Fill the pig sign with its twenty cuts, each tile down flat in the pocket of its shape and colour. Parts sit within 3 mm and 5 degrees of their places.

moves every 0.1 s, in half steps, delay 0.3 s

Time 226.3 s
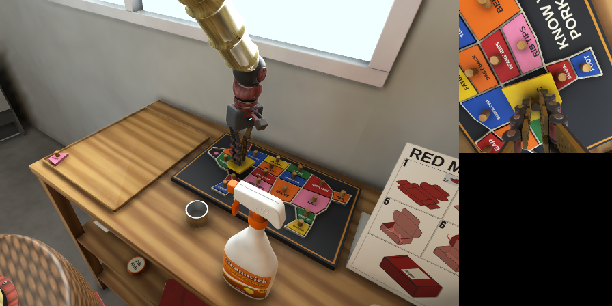C539 R512631404499600500414499448010e463493340

hold
hold
R501498497
R501502497502492499500
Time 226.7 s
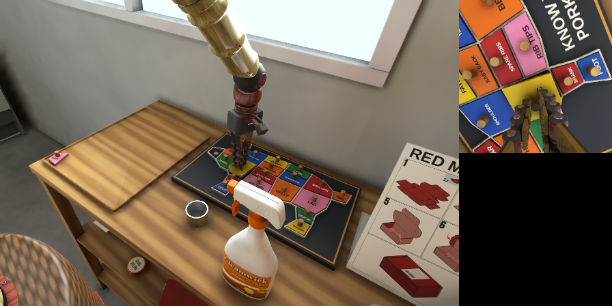C539 R512634404500600499415500447010e464495341

R498506496502484499500
R498506496500488500500
R498508496
R501508497
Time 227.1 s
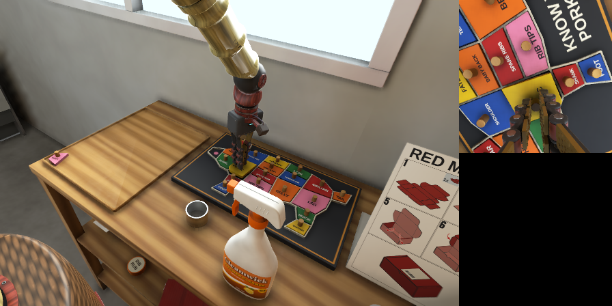C539 R513635404500600500417500444010e464496341

R501510497
R501504497
hold
hold
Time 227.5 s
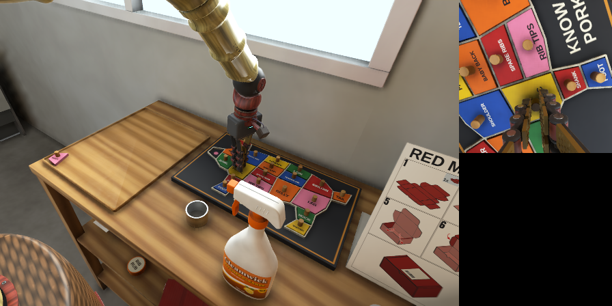C539 R512637404500600500419500441010e464497342

R499496498
hold
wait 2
R501498497500500500524
hold
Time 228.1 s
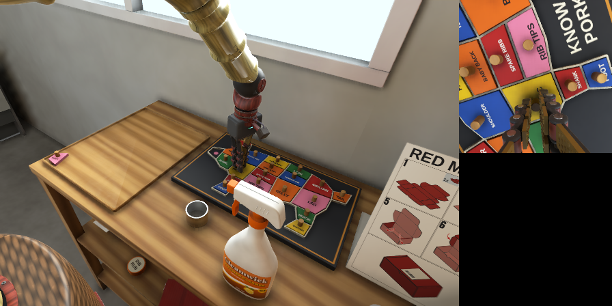C539 R513637404500600499419500441010e464497342

R498500496
hold
hold
hold
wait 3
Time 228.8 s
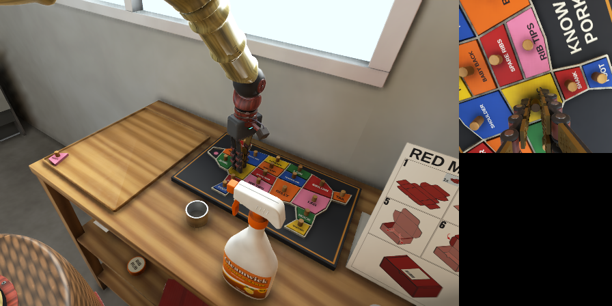C539 R512638404500600499419500441017e464498342

hold
R501494497
hold
hold
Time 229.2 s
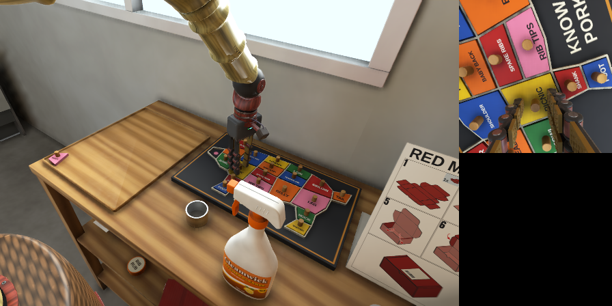C539 R512638404500600499419500441034e464498342

R498488496
R498480496
R493468499
R484466499
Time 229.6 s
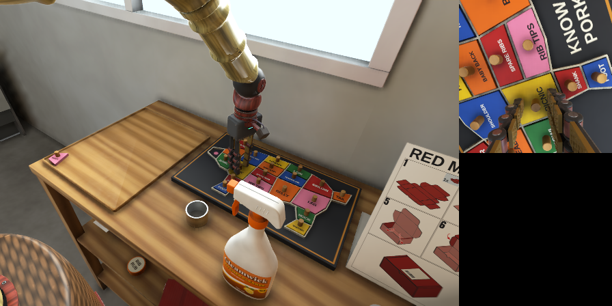C539 R512637404500600499419500441034e464497342

R461468501
R432478501
R401488505500502500500
R379494506
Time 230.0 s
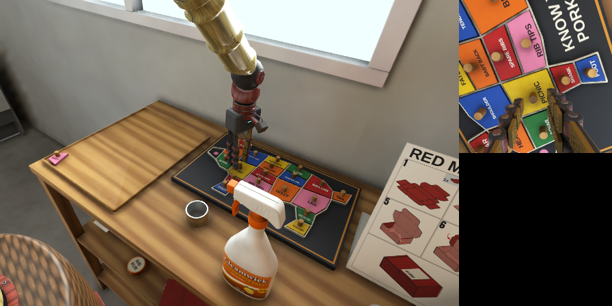C539 R510632404500600500419500441034e462494341

R368498507501502502500
R367496508501502502500
R367498508501502502500
R365496509501502502500
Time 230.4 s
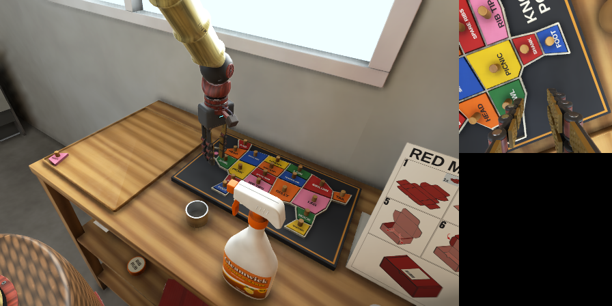C539 R489630406501600500418501442034e452487341

R364498507501502502500
R365496509501504502500
R364498507
R364496507499502503500
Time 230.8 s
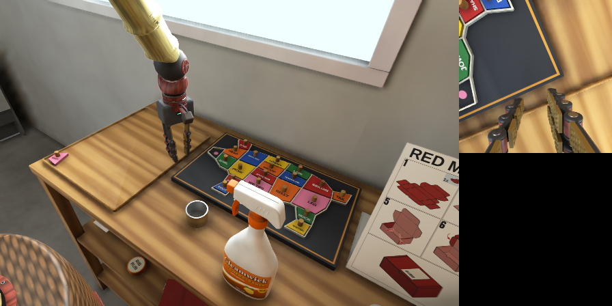C539 R461630407501600500417501444034e437482342

R365496509499502503500
R363496509
R363496509502502504500
R363496509502504504500
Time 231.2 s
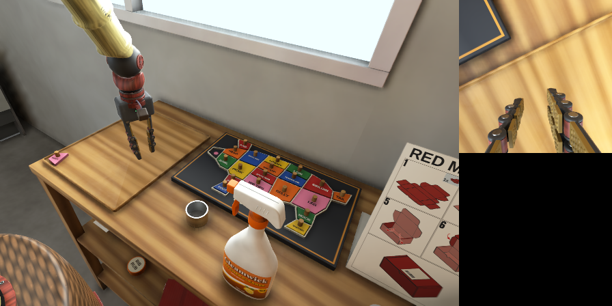C539 R433630409501600500416501445034e423480342

R365498509
R365500509
R363504509499502503500
R365508509
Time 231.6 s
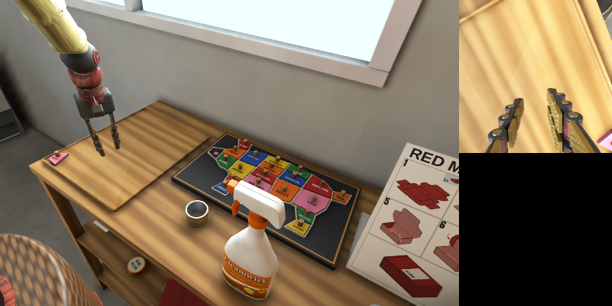C539 R404630411501600500415501447034e408479343

R377512507501502502500
R396514505502502504500
R427512504
R457508503
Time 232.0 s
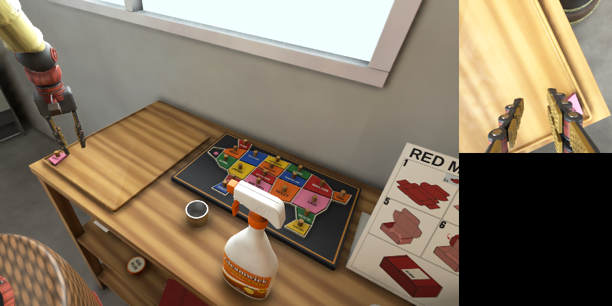C539 R376632413501600499415501448034e393482345

R481502502
hold
R499496498
hold
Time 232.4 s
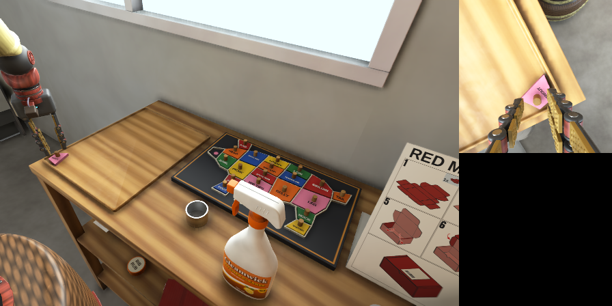C539 R363635413500600500414500449034e385486347

R498500496500500500466
R501516497
R501534497
R502530495
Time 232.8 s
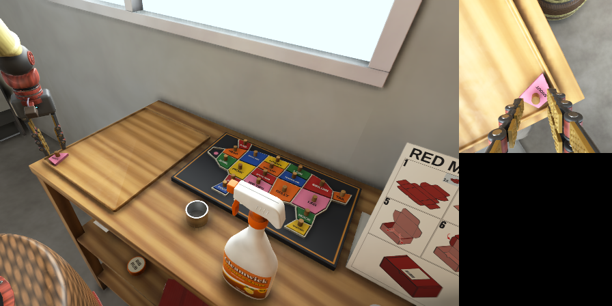C539 R363635414500600500414500449034e385486347

R500512496
hold
hold
hold
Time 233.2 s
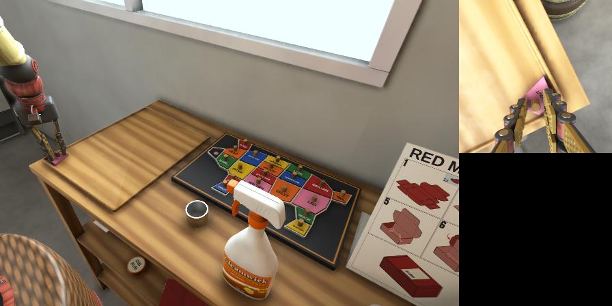C539 R363641413500600499414500449019e384490350

hold
R501484497
R501468497
R511450499
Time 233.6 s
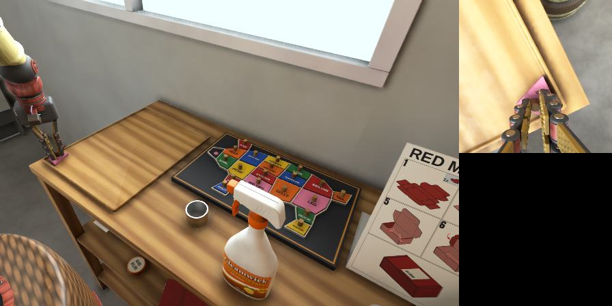C539 R363640413500600500414500449011e384490349

R525442497
R552442502500502500500
R578454505500504500500
R604474509499506498500
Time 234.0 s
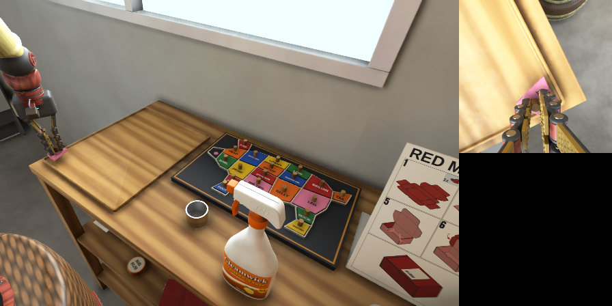C539 R364634413500600500414500449011e385487347

R618490511499506498500
R626498509499506498500
R628498508501508497500
R628496508501508497500
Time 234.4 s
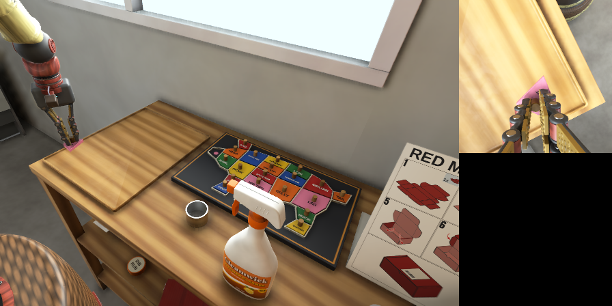C539 R381626415499600500413500451011e394480344

R628496508501508497500
R629496510501506497500
R628498508499506498500
R628498508499508498500
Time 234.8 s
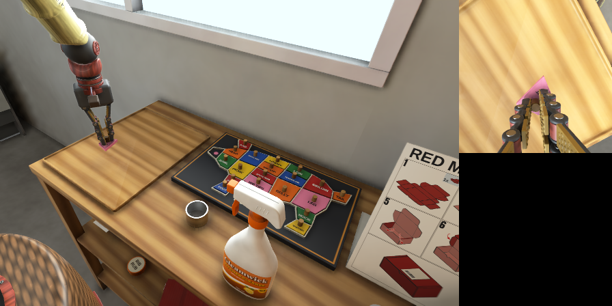C539 R408626418499600500410499456011e407480346

R629498510501508497500
R627496511501508497500
R626496509501506497500
R628496508501506497500
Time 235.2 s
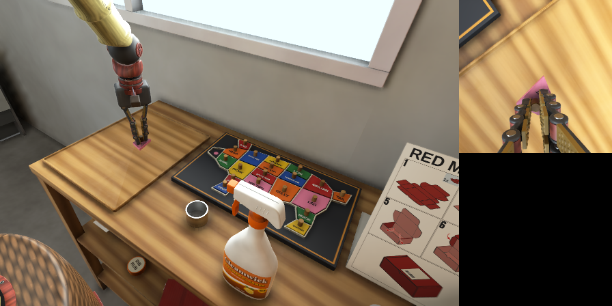C539 R434627421499600499408499461011e421482347

R628496508501508497500
R627496511501508497500
R624498510501508497500
R610502508502506499500
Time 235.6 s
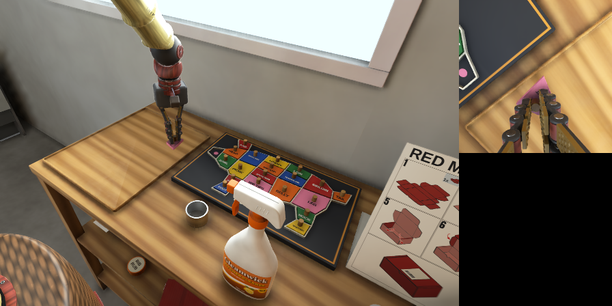C539 R461627424499600500406499465011e434487349

R593508505502504499500
R563518503
R538526502499502498500
R515526499
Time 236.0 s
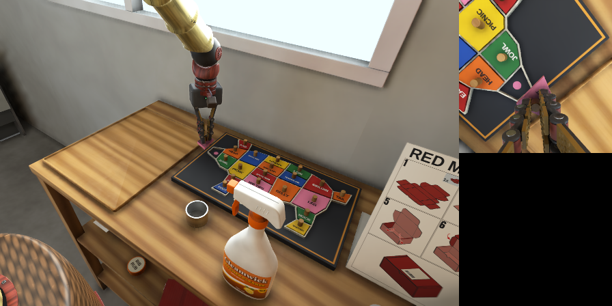C539 R486627426499600500405499470011e447493350

R504520498
R499508498
R498500496502500499500
hold
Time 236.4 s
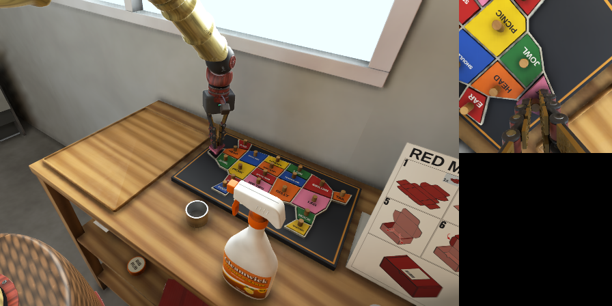C539 R493633427500600499404499471011e453500353

hold
hold
R499500498500498500500
R498506496
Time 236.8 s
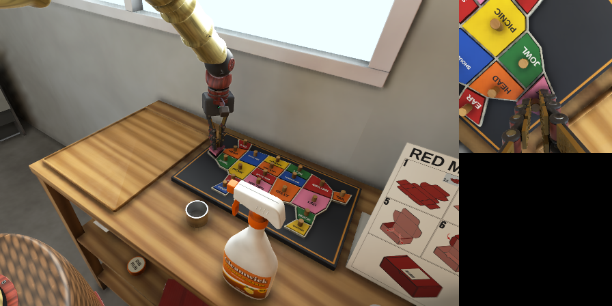C539 R493634427500600500404500471011e453500353

R498508496500498500500
R498508496
R498508496
R498510496
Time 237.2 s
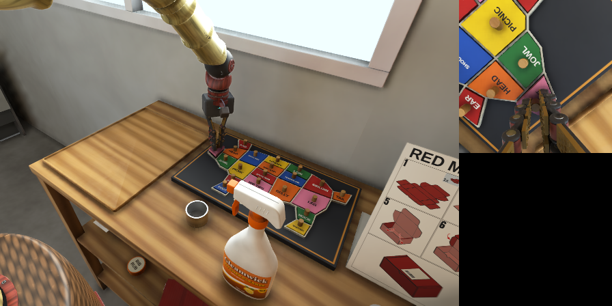C539 R493635427500600500405500470011e453501353

R501506497
R501500497
hold
hold
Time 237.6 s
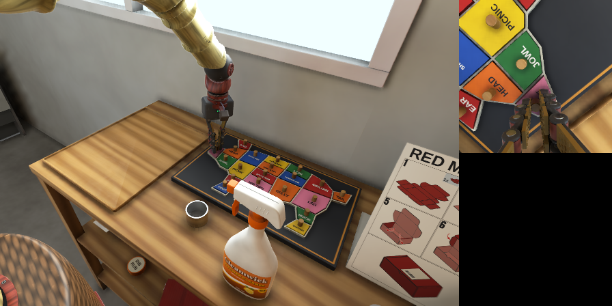C539 R493638427500600500405500470011e454502354

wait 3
R500498496
hold
hold
R500498496500500500523
hold
hold
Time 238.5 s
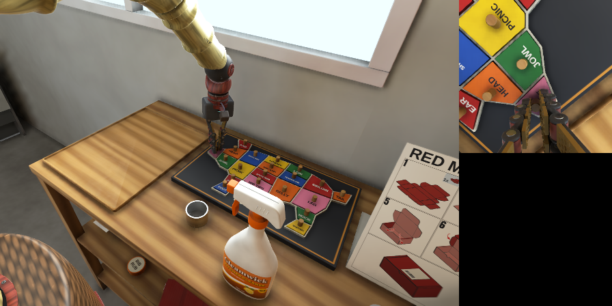C539 R493638427500600500405500470011e454503354

hold
hold
hold
R496496497
hold
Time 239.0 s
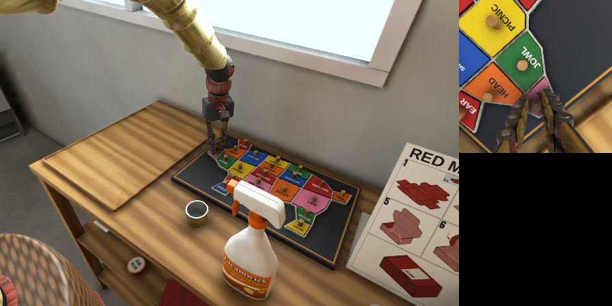C539 R493638427500600500405500470024e454503354

hold
hold
hold
hold
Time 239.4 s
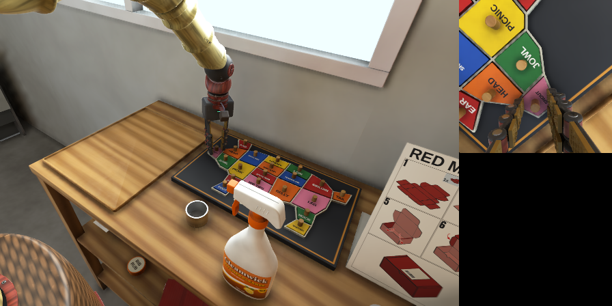C539 R493638427500600500405500470034e454503354

R501492497
R501484497
R500470496
R497448495
R495426489
R485408472
R476402454
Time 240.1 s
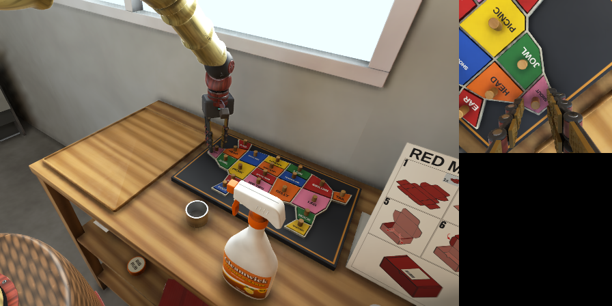C539 R493634427500600500405500470034e453501353

R467406440
R466422437
R473446448
R485466467
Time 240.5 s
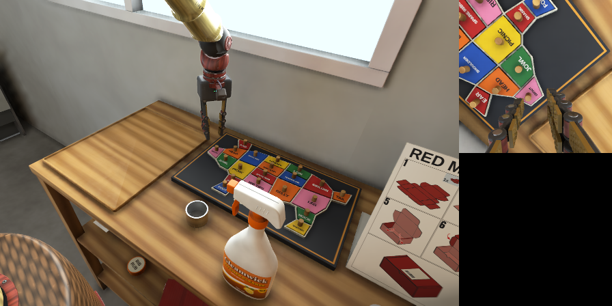C539 R489616420500600500405501470034e449488345

R493486486
hold
hold
hold
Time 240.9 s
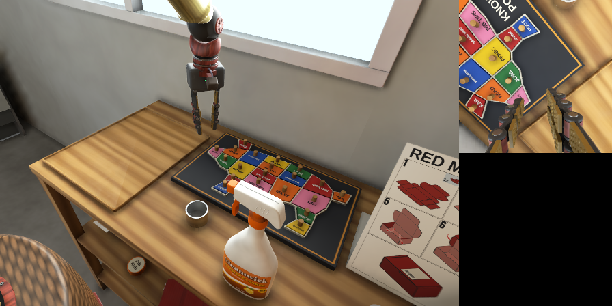C539 R484606411500600500405500470034e444476336

hold
hold
R500494496
R500494496
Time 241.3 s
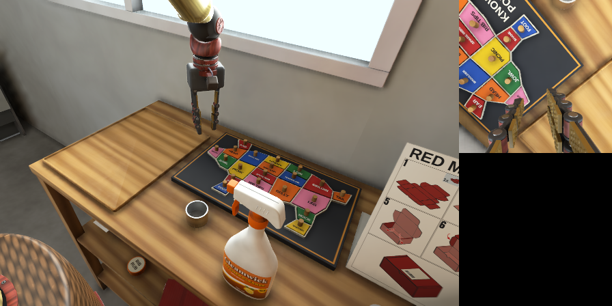C539 R484607412500600500405500470034e444476336

hold
hold
hold
hold
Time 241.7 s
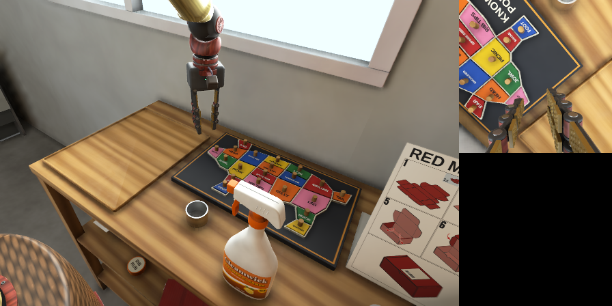C539 R484606411500600500405500470034e444476335

hold
hold
hold
hold
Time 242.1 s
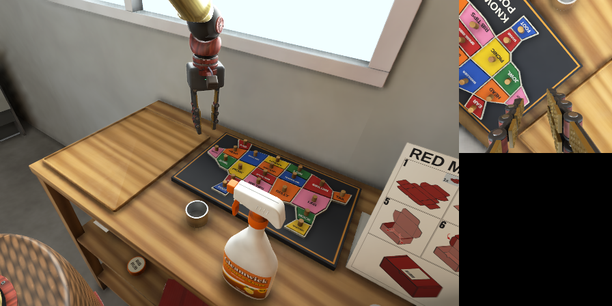C539 R484606411500600500405500470034e444476335

hold
hold
hold
hold
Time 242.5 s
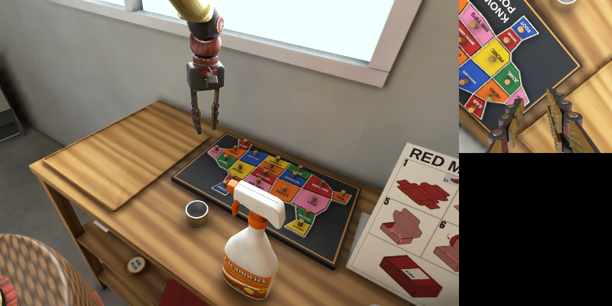C539 R484606411500600500405500470034e444476335

done
